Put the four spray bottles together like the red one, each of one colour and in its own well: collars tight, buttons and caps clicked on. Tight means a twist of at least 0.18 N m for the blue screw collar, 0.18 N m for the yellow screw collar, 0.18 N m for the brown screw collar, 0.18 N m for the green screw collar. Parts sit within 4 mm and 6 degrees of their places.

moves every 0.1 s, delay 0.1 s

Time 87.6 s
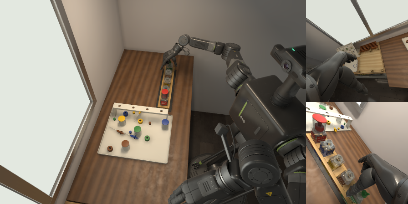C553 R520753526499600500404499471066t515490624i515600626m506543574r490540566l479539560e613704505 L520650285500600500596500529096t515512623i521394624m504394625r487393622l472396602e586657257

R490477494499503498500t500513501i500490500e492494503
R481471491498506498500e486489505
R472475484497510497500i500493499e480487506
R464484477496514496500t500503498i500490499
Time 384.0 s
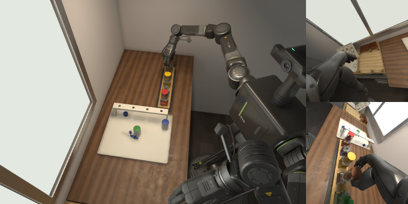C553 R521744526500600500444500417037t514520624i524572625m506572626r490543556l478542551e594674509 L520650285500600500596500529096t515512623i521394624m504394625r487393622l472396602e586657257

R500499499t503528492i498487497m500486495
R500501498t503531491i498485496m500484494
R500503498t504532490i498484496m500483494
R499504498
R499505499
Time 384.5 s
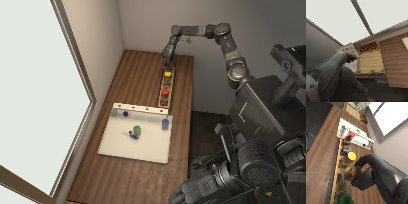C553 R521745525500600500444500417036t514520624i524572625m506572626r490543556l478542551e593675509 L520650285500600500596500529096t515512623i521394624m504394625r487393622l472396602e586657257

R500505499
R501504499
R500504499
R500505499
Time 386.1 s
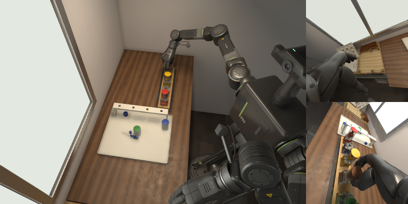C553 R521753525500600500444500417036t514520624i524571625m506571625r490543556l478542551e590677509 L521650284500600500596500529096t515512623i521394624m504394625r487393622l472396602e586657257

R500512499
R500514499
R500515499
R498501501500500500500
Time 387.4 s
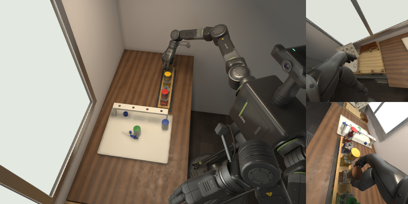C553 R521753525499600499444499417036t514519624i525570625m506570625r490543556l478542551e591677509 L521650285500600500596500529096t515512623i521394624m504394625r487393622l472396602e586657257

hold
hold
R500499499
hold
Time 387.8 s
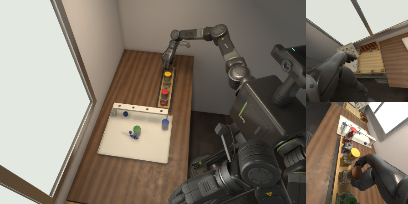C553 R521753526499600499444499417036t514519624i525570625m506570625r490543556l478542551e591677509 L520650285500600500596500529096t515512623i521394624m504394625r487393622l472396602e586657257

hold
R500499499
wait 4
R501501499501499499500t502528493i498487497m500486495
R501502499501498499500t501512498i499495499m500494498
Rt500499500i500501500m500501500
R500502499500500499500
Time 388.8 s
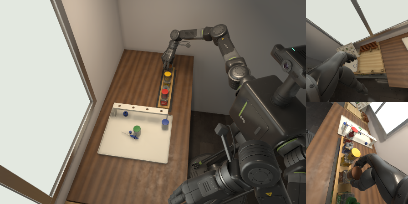C553 R521754525499600500445499416038t514517624i525571625m506571625r490543556l478542551e590677509 L521650284500600500596500529096t515512623i521394624m504394625r487393622l472396602e586657257

R500502499500501499500t500499500i500502500m500502501
Rt500499500i500502500m500502500
Rt500497500i500505500m500505500
Rt500494500i500507500m500508500r500500503l500499501
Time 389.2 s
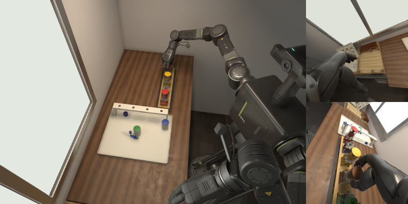C553 R521754526500600500444500417044t514515624i525574625m506574625r490543556l478542551e590677509 L520650285500600500596500529096t515512623i521394624m504394625r487393622l472396602e586657257

Rt501496500i499506500r500498506l501498505
Rt501499500r500499504l500499504
Rr500498505l500499503
Rm501500500r500499504l501498503
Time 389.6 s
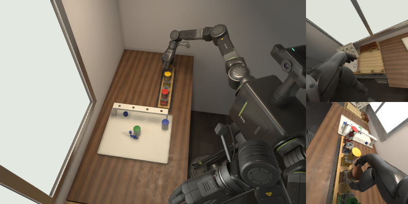C553 R521754525500600500444500417053t515512624i524580625m506581625r490541562l478540555e590677509 L520650285500600500596500529096t515512623i521394624m504394625r487393622l472396602e586657257

Rr500498503l501499503
Rr500500502
R500497498t500498500i500503500m500503500r500500502l500500501
R500492498l500500501
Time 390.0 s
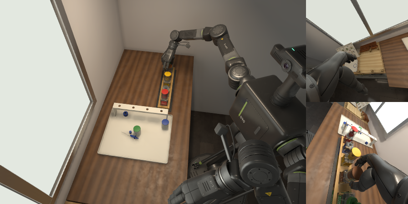C553 R521754525500600500445500417054t515512624i524581625m507581625r490540565l479539558e590677509 L520650285500600500596500529096t515512623i521394624m504394625r487393622l472396602e586657257

R499485497l500500501
R498473493
R496462488501500500500
R491458478
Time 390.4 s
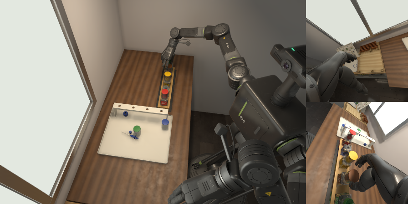C553 R520744523500600500445500417058t515511624i524583625m506583625r490540566l478539559e594674509 L520650285500600500596500529096t515512623i521394624m504394625r487393622l472396602e586657257

R487463469
R482473461
R479483455
R477493451
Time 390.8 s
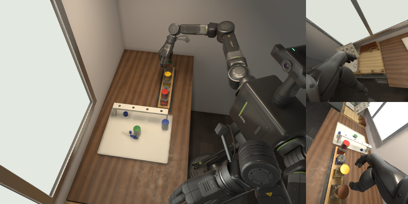C553 R513733508500600501445501417058t515510624i524583625m506583625r490540566l478539559e596672509 L521650284500600500596500529096t515512623i521394624m504394625r487393622l472396602e586657257

R477501449
R478507450
R479510450
R478511450
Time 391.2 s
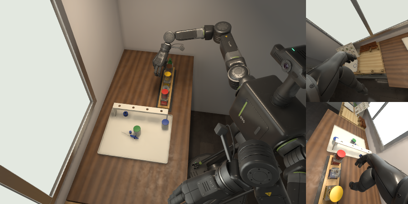C553 R504735488501600501445501417058t515510624i524583625m506583625r490540566l478539559e590673509 L520650285500600500596500529096t515512623i521394624m504394625r487393622l472396602e586657257

R478512451
R478513452
R479513451
R479513451
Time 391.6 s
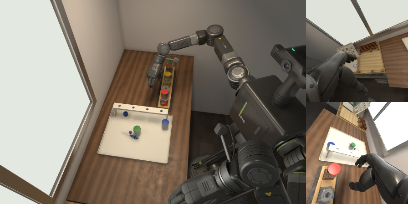C553 R495741467501600500445501417058t515510624i524583625m506583625r490540566l478539559e579678507 L520650285500600500596500529096t515512623i521394624m504394625r487393622l472396602e586657257

R479513451
R479513452
R479514452
R479515451
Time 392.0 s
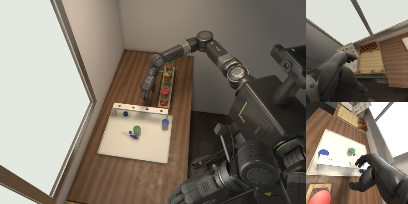C553 R486747447501600500445501417058t515510624i524583625m506583625r490540566l478539559e565686502 L520650285500600500596500529096t515512623i521394624m504394625r487393622l472396602e586657257

R479515452
R479515452
R480517453
R481519454e468515473
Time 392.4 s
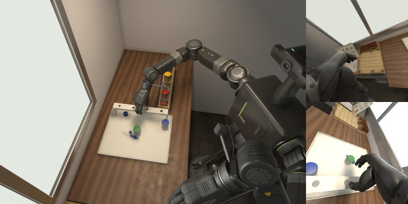C553 R476755427501600500445501417058t515510624i524583625m506583625r490540566l478539559e550694492 L520650284501600500596500529096t515512623i521394624m504394625r487393622l472396602e586657257

R482520457
R484521463
R488521470
R493517481
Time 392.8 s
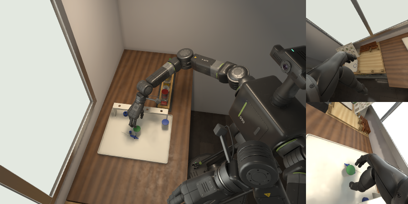C553 R469764412501600500445501417058t515510624i524583625m506583625r490540566l478539559e539700481 L520650284501600500596500529096t515512623i521394624m504394625r487393622l472396602e586657257

R497511490
R500504497
hold
R501499500
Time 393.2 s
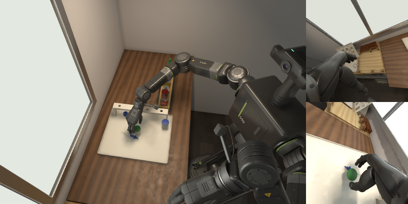C553 R468767409500600500445501417058t515510624i524583625m506583625r490540566l478539559e538702479 L520650284500600500596500529096t515512623i521394624m504394625r487393622l472396602e586657257

hold
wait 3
R502498500
hold
hold
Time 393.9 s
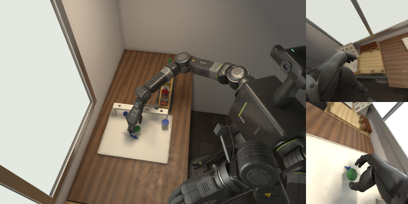C553 R469767409500600500445501417058t515510624i524583625m506583625r490540566l478539559e538702479 L520650284501600500596500529096t515512623i521394624m504394625r487393622l472396602e586657257

hold
R501503500
R501508500
R501513500
R501515500t500504500i500497500m500497500
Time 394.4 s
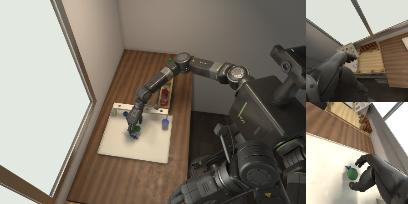C553 R469769409500600500445500417058t515510624i524583625m506583625r490540566l478539559e538704478 L520650284501600500596500529096t515512623i521394624m504394625r487393622l472396602e586657257

R501513500t500506500i500494500m500495500
R501508500m500495500
Rt500504500i500495500m500495500
R501499500500499501500t500504500i500495500m500495500
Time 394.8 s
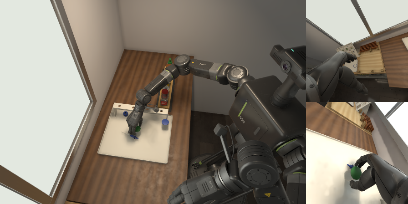C553 R469775409500600500445501417047t515516624i524577625m506578625r490540566l478539559e538705477 L520650284501600500596500529096t515512623i521394624m504394625r487393622l472396602e586657257

Rm500495500
R501499500500501500500t500504500i500496500m500495500
Rt500499500i500501500m500495500
Rt500501500i499500500m500499500
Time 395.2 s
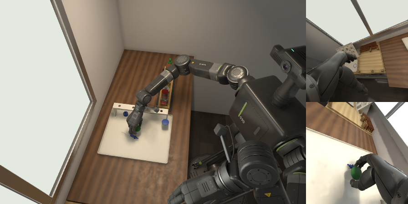C553 R468775409500600500444500417040t515518624i524574625m506573625r490540566l478539559e538705477 L520650284501600500596500529096t515512623i521394624m504394625r487393622l472396602e586657257

Rt500508499i499497500m500498499r500500499l501501499
Rt501517497i499493499m500495498r500500497l501501498
R501498500t501520496i500491498m500492497l501501497
R501493501t501518496r500500497
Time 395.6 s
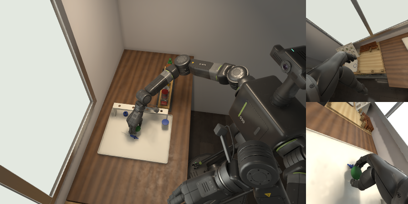C553 R469775409500600500444500417037t515520624i523573625m507572625r490540564l479540557e538705477 L520650284501600500596500529096t515512623i521394624m504394625r487393622l472396602e586657257

R501485502t501518496i499490498m499490497r500500497l500500498
R501472505r500500497l500500498
R502462510r500500497l500500498
R504456519500501500500m500491498r500500497l500501498e509478517
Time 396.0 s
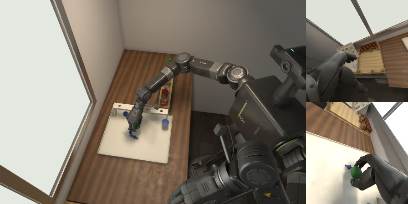C553 R469765411500600500444500417036t515520624i523573625m506571625r490540560l479540554e539702481 L520650284501600500596500529096t515512623i521394624m504394625r487393622l472396602e586657257

R505454527500502500500
R506458534500503500500r500501497l500501498
R507463540500503500500
R508469545500503499500
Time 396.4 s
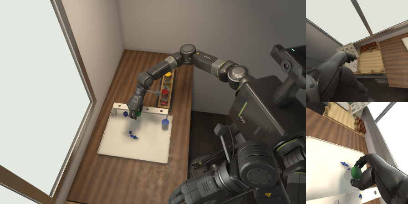C553 R471748425499600500441500419036t515520624i523572625m506571625r490541557l478541552e547693490 L520650284500600500596500529096t515512623i521394624m504394625r487393622l472396602e586657257

R509472548500503499500r500501499l500501499
R511478549500503500500
R513482551500503500500
R515485552500503500500r499502499
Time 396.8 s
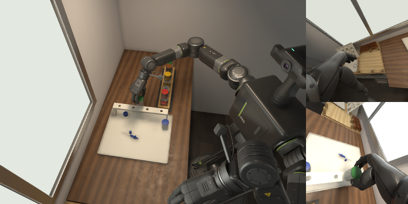C553 R475738446500600500438500422036t515520624i523572625m506571625r490542556l478542551e558687499 L520650284501600500596500529096t515512623i521394624m504394625r487393622l472396602e586657257

R516487552500504500500
R517489552500504500500
R517491552500504499500
R519493552500503499500
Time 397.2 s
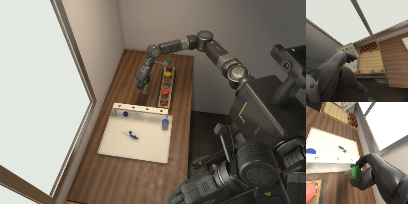C553 R481734468500600500433500426036t515520624i523572625m506571625r490543556l478542551e570681505 L520650285501600500596500529096t515512623i521394624m504394625r487393622l472396602e586657257

R520495551501503500500
R521496551501504500500
R523496550500504500500e524492506
R524496550500504500500
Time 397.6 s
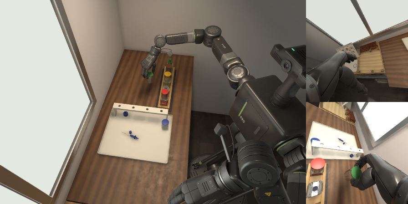C553 R490733490500600500430500429036t515520624i523572625m506571625r490543556l478542551e581677508 L520650285500600500596500529096t515512623i521394624m504394625r487393622l472396602e586657257

R525497549500504500500
R526498548500504499500
R528498548500504499500
R529498548501504500500
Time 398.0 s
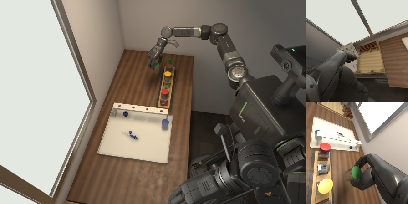C553 R500732511500600500426500433036t515520624i523572625m506571625r490543556l478542551e589674509 L520650285500600500596500529096t515512623i521394624m504394625r487393622l472396602e586657257

R530499547501503500500
R531499546500503500500
R531500545500504500500
R530501542500504499500
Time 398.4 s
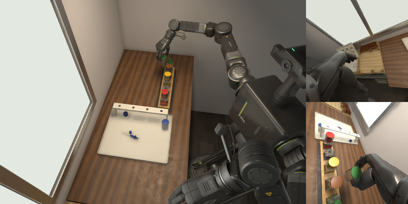C553 R513732530499600500422499437036t515520624i523572625m506571625r490543556l478542551e595673509 L520650285500600500596500529096t515512623i521394624m504394625r487393622l472396602e586657257

R530503540500503499500
R525508532501503500500
R519513523
R511518513
